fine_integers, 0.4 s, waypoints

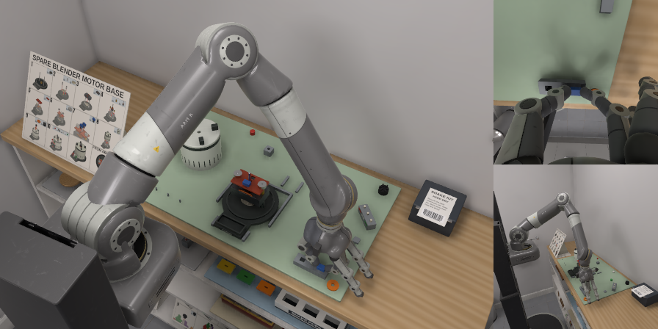R 385 -348 50, 0 0 -100, -11 -99 0, 15, tips 0 -21 175, 30 114 165, 0 18 177, -30 114 166. Base. Camera -338 -505 1197, 61 31 -73, 43 -90 -2
38456,-34840,5046,-31358,1724,-28,1534,0,-2065,17549,3034,11430,16540,0,1798,17732,-3034,11411,16559,0,0,0

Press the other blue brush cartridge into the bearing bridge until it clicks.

38543,-35020,5446,-31340,1688,64,36,0,-316,16889,3034,10260,17282,0,-612,16611,-3034,10378,17236,31,-1,2
